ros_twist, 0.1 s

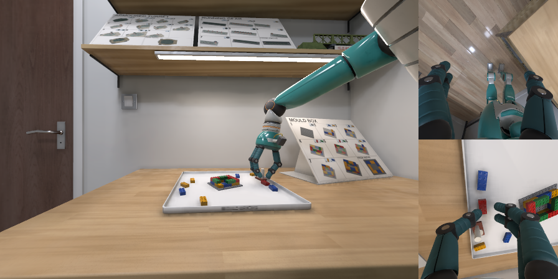R 363 -549 43, 11 15 -98, 59 79 18, 21, tips 0 -20 145, 12 18 147, -12 18 146. L 470 156 219, 0 0 -100, 0 -100 0, 126, tips 0 75 145, 12 -74 147, -12 -74 147. Base. Head -46 0. Camera 158 -65 161, 70 -72 0, -72 -70 0

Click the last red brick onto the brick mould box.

right_twist: {linear: {x: 0.029, y: 0.027, z: -0.019}, angular: {x: 0.00, y: 0.00, z: 0.00}}
right_gripper: {position: 0.021}
right_thumb: {thumb_x: 0.000, thumb_y: 0.000, thumb_z: 0.000}
right_index: {index_x: 0.000, index_y: 0.000, index_z: 0.000}
right_middle: {middle_x: 0.000, middle_y: 0.000, middle_z: 0.000}
left_twist: {linear: {x: 0.000, y: 0.000, z: 0.000}, angular: {x: 0.00, y: 0.00, z: 0.00}}
left_gripper: {position: 0.126}
left_thumb: {thumb_x: 0.000, thumb_y: 0.000, thumb_z: 0.000}
left_index: {index_x: 0.000, index_y: 0.000, index_z: 0.000}
left_middle: {middle_x: 0.000, middle_y: 0.000, middle_z: 0.000}
cmd_vel: {linear: {x: 0.000, y: 0.000}, angular: {z: 0.00}}
head: {pan: 0.00, tilt: 0.00}
